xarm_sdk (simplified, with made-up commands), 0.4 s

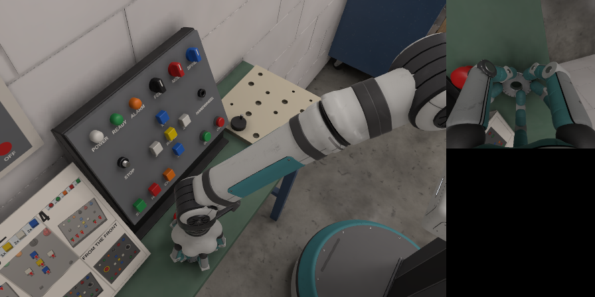R 526 455 3, 1 0 -100, -29 96 0, 33, tips 0 -23 144, 19 -7 143, 15 19 145, -15 21 144, -38 -13 146. Base. Camera 341 665 831, 30 -47 -83, -82 -58 4
arm.set_servo_cartesian([526.0, 454.7, 3.0, 179.9, 0.6, -162.9])
arm.set_gripper_position(175)
arm.move_thumb(0.0, -23.2, 144.3)
arm.move_index(19.5, -6.5, 143.4)
arm.move_middle(15.1, 19.3, 145.5)
arm.move_ring(-14.6, 20.5, 144.2)
arm.move_little(-38.1, -13.1, 146.3)
base.move(0.0, 0.0, 0.0)

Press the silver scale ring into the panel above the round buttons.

arm.set_servo_cartesian([532.7, 460.9, 31.0, 180.2, 0.0, -162.9])
arm.set_gripper_position(302)
arm.move_thumb(0.0, -39.3, 146.3)
arm.move_index(36.7, -11.5, 146.4)
arm.move_middle(22.9, 31.4, 146.7)
arm.move_ring(-22.8, 32.0, 146.2)
arm.move_little(-38.2, -12.1, 146.3)
